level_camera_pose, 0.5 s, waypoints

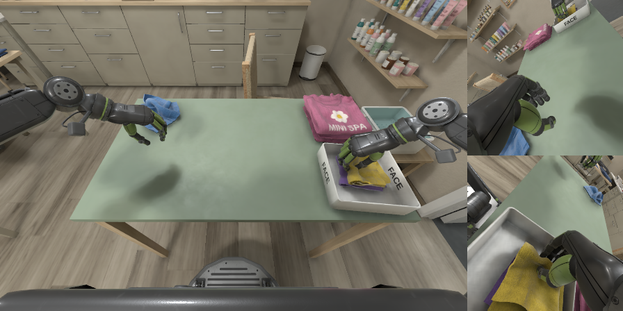R 377 465 319, 7 100 -1, -99 7 13, 14, tips 16 35 123, 21 63 125, 4 65 124, -12 61 122, -28 63 109. L -249 407 383, 13 99 5, -92 14 -36, 31, tips 15 -24 124, 21 -70 125, 4 -70 125, -12 -71 122, -27 -72 109. Base. Head 0 52. Camera 523, 0 79 62, 100 0 0
R594616330507600499401507513014t500500500i500500500m500500500r500500500l500500500 L438602346513599505408514464031t500500500i500500500m500500500r500500500l500500500 B500500500 E500500

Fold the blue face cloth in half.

R594611330506600499401506513028t499489502i500507501m500505501r500508500l500509500 Lt500501500m500499500
